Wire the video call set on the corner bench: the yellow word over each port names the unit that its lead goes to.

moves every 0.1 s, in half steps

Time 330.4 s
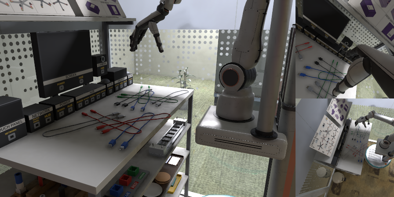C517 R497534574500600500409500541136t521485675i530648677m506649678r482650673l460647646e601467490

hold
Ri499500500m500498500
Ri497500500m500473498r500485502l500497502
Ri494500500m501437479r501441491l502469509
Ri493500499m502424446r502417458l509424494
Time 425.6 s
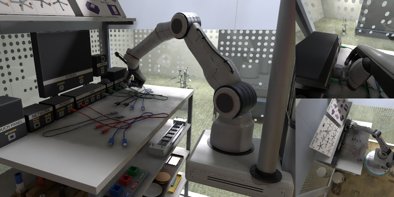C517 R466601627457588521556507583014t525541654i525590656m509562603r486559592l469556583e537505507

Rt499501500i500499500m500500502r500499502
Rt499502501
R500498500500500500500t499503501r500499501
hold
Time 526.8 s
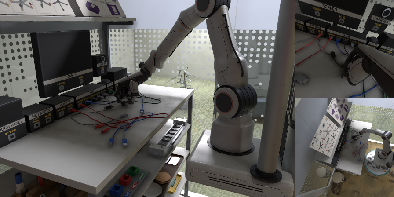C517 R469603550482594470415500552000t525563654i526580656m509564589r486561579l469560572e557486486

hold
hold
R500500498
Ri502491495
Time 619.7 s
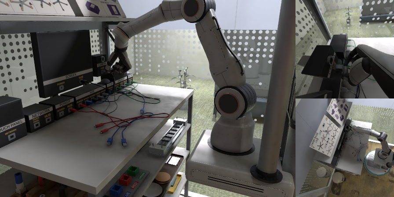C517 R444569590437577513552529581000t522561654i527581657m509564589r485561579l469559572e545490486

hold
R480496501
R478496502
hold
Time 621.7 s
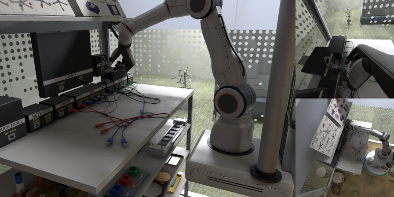C517 R448565587437577512550528582012t524544655i524593656m509561600r486559586l469557578e551486481

R538474469500476494500r500497505l501498504
R526490474500478494500i500499500m500500503r500500506
R521500479500480494500r500500502l500500502
R519500479500480494500r500501502l500501502
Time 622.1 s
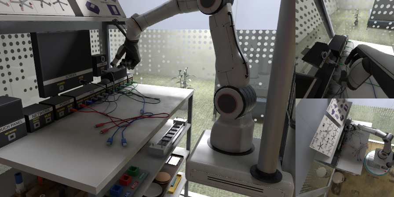C517 R456561581440580501537526589014t524542655i525592656m509562605r486557592l470554582e558483476

R519498479502480494500
R519498481502480494500
R519498481502480496500
R517500481500480496500
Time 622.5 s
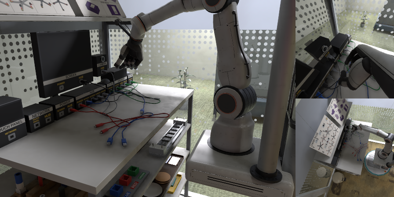C517 R459561576444583494524523594014t524542655i525592656m509562605r486557594l470555584e562482473

R517502481500482496500
R517502481502482496500
R517502481502480496500
R515500483502480496500
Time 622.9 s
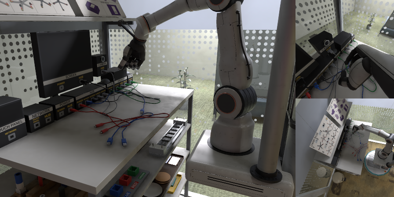C517 R463562571448584487511522597014t524542655i525592656m509562605r486557594l470555584e565481471

R515502483502480496500
R515504483502480496500
R515506485502482498500
R515506483504480498500
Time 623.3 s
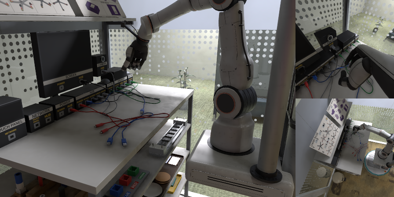C517 R467563567454586480495520598014t524542655i525592656m509562605r486557594l470555584e567480470

R518510477504472496500
R522514472506466496500
R524520472506462498500
R524520472506462498500
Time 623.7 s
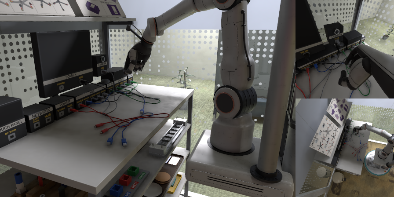C517 R470566562461588475476517596014t524542655i525592656m509562605r486557594l470555584e569480468

R524522474504462500500
R522524474504462500500
R522524474504462502500
R522524472504462504500
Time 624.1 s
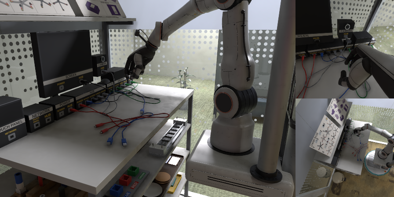C517 R476572556471590468447512584014t524542655i525592656m509562605r486557594l470555584e570480468

R522524472502462504500
R522524474502462504500
R522526472500462506500
R522528472498462506500
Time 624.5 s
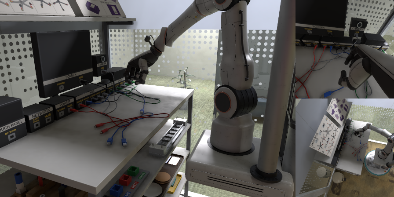C517 R481577549477590463425508565014t524542655i525592656m509562605r486557594l470555584e569480471

R522528472498462506500
R522530470498462506500
R524534470496462506500
R524536470494462506500
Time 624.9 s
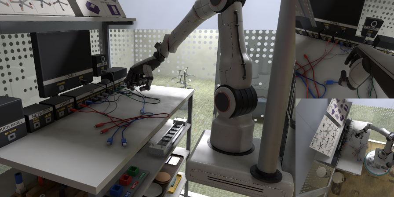C517 R485583544484589458411505545014t524542655i525592656m509562605r486557594l470555584e567482477

R524540468494462506500
R524546468494462506500
R524546470494468504500
R522542472494476502500
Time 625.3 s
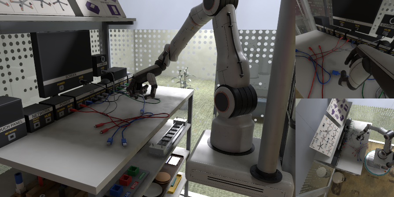C517 R491593536492587451401500516014t524542655i525592656m509562605r486557594l470555584e564485486

R515526483496486502500
R506508494
hold
hold
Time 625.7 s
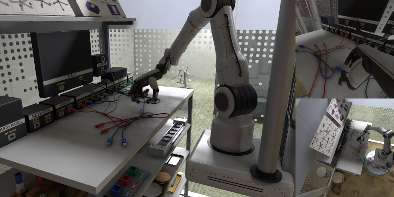C517 R493596534494586450401499510014t524542655i525592656m509562605r486557594l470555584e563486489

R499508482t500502500i500497500
R496520466500498498500t500503499i500497499m500500499r500500499
R496532464t500502500i500498500m499500500r499500500
R498536476t500503499i500497499m500500499r500500499
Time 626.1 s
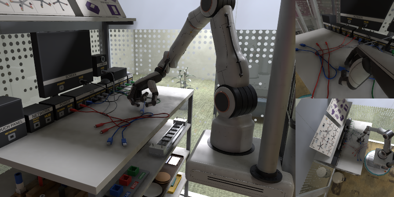C517 R492600529496586449400500509011t524544654i525590656m509562605r486557593l470555584e562485488

R501534488t500507497i501493497m500500496r500500496l501501497
R500524496t500499500i500499500m500500501r501500500l501500500
R500512500i500502501r500500502
Rt499495503i499505503
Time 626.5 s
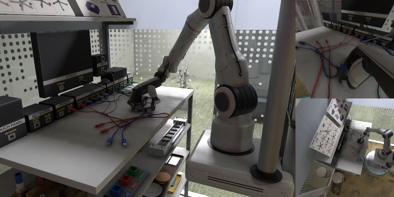C517 R492605528495586449400500509005t525547653i526586654m509561604r486557593l470555584e561486490

R502506498i499505503l500500501
Rt498495503i498505503
Rt498501502i499501502
R502506498500498500500t499504502i500497502
Rt499504501
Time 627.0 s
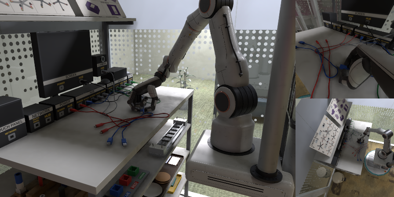C517 R492605528495586450400500509006t525547654i525587656m509562605r486557594l470555585e561486490

R502508496500500500500t499504500i500496500
Rt498503500i500495500
Rt499501499i500498499r500500499
Rt500507497i501493497m500500496r500500496l500501497
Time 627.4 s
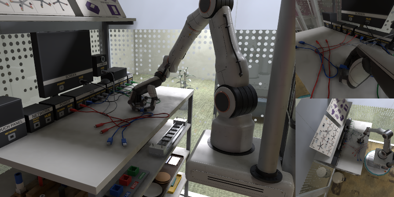C517 R492605528495586450400500509002t526549654i525584656m509561605r486557594l470555585e561486490

Rt500512494i502489494m500499495l501500496
R502504498t500513494i502488494r500500496l501501496
R502492498i502488495m500500495r500500496l501501496
R500476496m500500495r500500496
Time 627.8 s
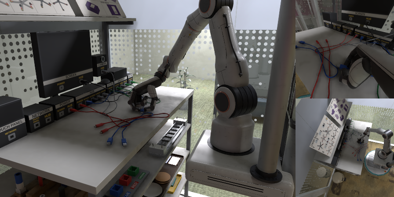C517 R492605528495586450400500509000t525551653i526583655m509561600r486557589l470557580e561486489

R491456491t501511496i502489495m500500496r500501496l501501497
R481448481t501507498i501493497m500500496r500501496l500501497
R464462466500504500500t501505498i501494497m500500496r500501496l500501497
R447482454500506500500i501495498m500500496r499501496l500501497
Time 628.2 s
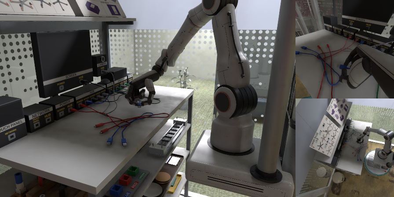C517 R487596524495586450401500510000t525551654i526583656m509561594r486558584l470558575e563483483

R440494448500508500500i501494497m500501497r499501497l500501497
R440498448500510500500t501507497i502493496m500502498r499501497
R440498448498510502500t501509497i502491496m500502498r500502498
R440498446500510502500t501510496i502490495m500502498
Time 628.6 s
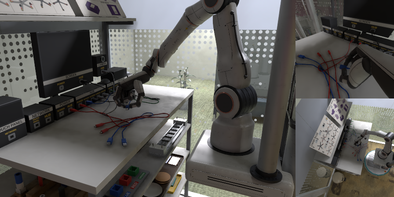C517 R474595513493586450401501516001t525551654i526583656m509563590r486559580l469559573e562482477

R440498446500512502500t502511495i502489494r500502499
R440498446500514502500t502513494i502487493
R440498448500514502500
R440498446500512502500i502486493
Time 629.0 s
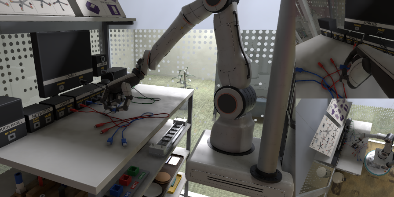C517 R462595503489586450403501523001t525551654i526583656m509564589r486561579l469559572e561482473

R440500446500512502500
R440500446500512504500
R440500444500512504500
R440500444500512502500
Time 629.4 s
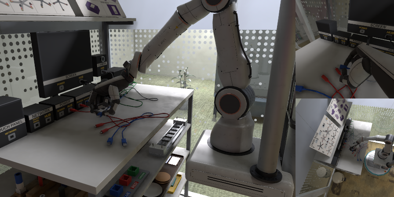C517 R448595492485586451405501531001t524551654i526583656m509564589r486561579l469559572e559482470

R440500444500510502500
R444500448500508502500
R453502455500508502500
R461500465500506502500
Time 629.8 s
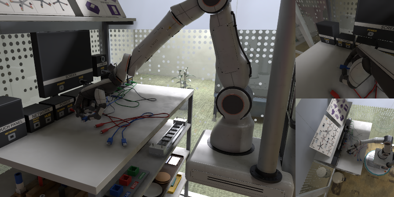C517 R434596480481586452407501538001t525551654i526583656m509564589r486561579l469559572e554482468

R479498479
hold
hold
hold
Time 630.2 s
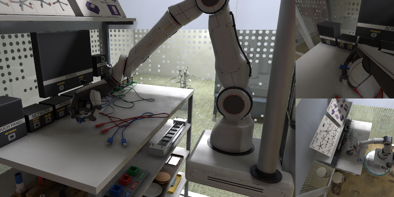C517 R431596478480586452408500539001t525551654i526583656m509564589r486561579l469559572e553483468

R487498489
R472500476502502500500
R457500465504504500500
R453498459506504500500
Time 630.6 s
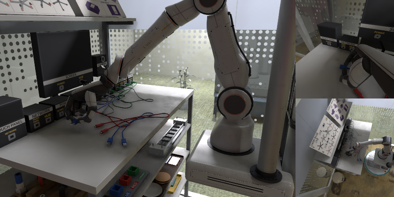C517 R426596474480586453408500540001t525551654i526583656m509564589r486561579l469559572e550483467

R455498459508504497500
R463498462508506497500
R472496472508508497500
R479496481506506500500
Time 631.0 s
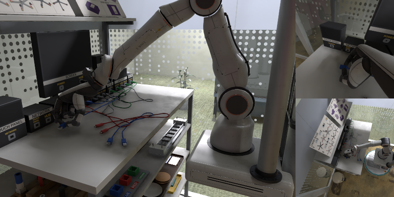C517 R418596467481589459410501544001t525551654i526583656m509564589r486561579l469559572e546485464

R483496487506506500500
R487496493506506498500t503514495
R492496499506506498500
R496498502506506500500
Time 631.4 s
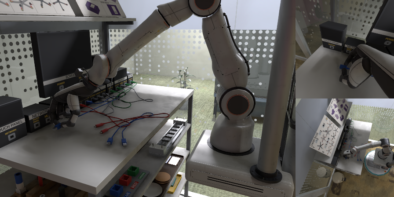C517 R415596465480591462412501547001t525551654i526583656m509564589r486561579l469559572e545485463

R496498504506504500500
R496496502506504498500
R498498502506506498500
R500498504506506498500
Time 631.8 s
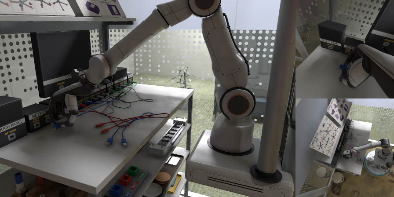C517 R413596466480592467414500551001t525551654i526583656m509564589r486561579l469559572e545485462

R500498506504506498500
R498498506506506498500
R498500504506506498500
R498498504506508498500
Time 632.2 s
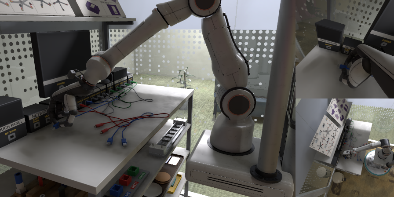C517 R413596467480594471416499555001t525551654i526583656m509564589r486561579l469559572e544485461

R498498506506510498500
R497498508508514497500
R495498510506518498500
R495498512504522498500
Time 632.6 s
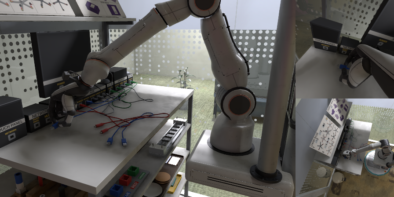C517 R412596468480595476421499562001t525551654i526583656m509564589r486561579l469559572e543486460

R493498517502526500500
R493498519502530500500
R493498519500534500500
R495498518500538502500
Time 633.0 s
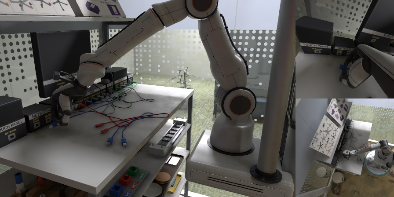C517 R410596472475595482438499578001t525551654i526583656m509564589r486561579l469559572e540487459

R495498518500538504500
R497498518500536504500
R499500518498536506500
R501500516498536506500
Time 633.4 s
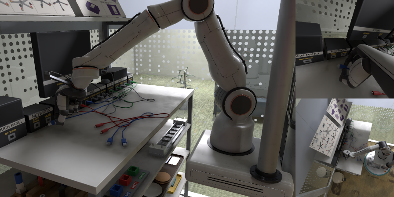C517 R408596476469594488458498591001t526551654i526583656m509564589r486561579l469559572e537488457

R503502516499536508500
R503504516499536510500
R503504514499536508500
R501502514499534508500
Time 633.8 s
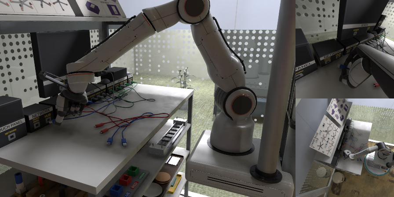C517 R408597480460591497488498599001t526551654i526583656m509564589r486561579l469559572e533491455

R499504512501536508500
R499506512500536506500
R497508510500536506500
R497508510502536506500
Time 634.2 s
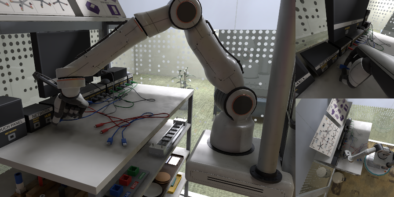C517 R407598483455589508515499599001t526551654i526583656m509564589r486561579l469559572e526495453

R495508508502534506500
R493508511502534506500
R489508511502536506500
R487508509502532504500
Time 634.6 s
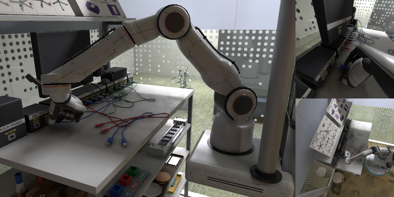C517 R405600485455587522541498591001t526551654i526583656m509564589r486561579l469559572e516503450

R490504507500520502500
hold
Rt502511495i502488494
Rt502507497i501492496l500501499
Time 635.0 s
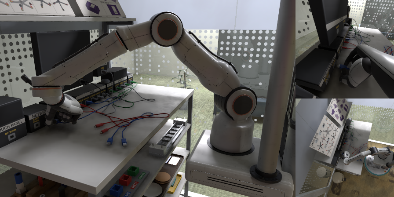C517 R403601486457587526549498587001t526551654i526583656m509564589r486561579l469559572e513506450

Rt502505498i501494497
hold
hold
R502496502
hold
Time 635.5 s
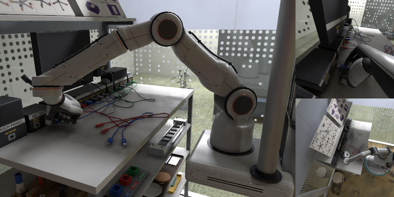C517 R403601487457587525549498587001t526551655i525583656m509564589r486561579l469560572e513506450

hold
hold
R498500506500490504500
R493502511501482508500
R493500511498488506500i501493497l501499501
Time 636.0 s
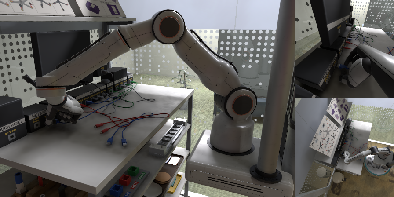C517 R402601488453585523543499590002t527551655i526583656m509564589r486561579l469560572e515504451

R494498506t501508497i502491496
R492496505t500506497i501492496
R492496505t500505498i501494497
hold
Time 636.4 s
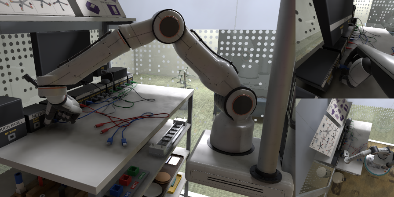C517 R400601489452585521541500591002t526550654i526583656m509564589r486561579l469559572e514505451

R500498502
hold
hold
hold
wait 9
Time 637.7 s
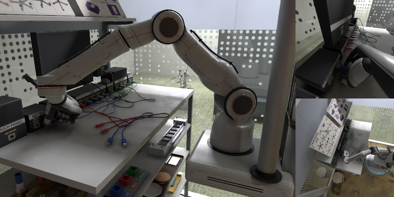C517 R400601489452585522541500591002t526550655i526583656m509564589r486561579l469559572e514505451

R496498502500504500500t502509496i502491495m500500501
R490498505500508502500t502512495i502488494
R490500505503510508500t501516492i503485492
R492500505505510512500t501519491i504482491
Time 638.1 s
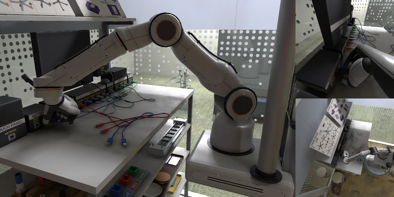C517 R398601489451584524546501589001t525551654i526583656m509564590r486561579l469559572e512507451

R492498505502506502500t502521489i504479489
R492494507497502490500t503523488i503477487m500500499
R492490505493500484500t505525486i502474484
R492492505493500484500t506526485i503473483
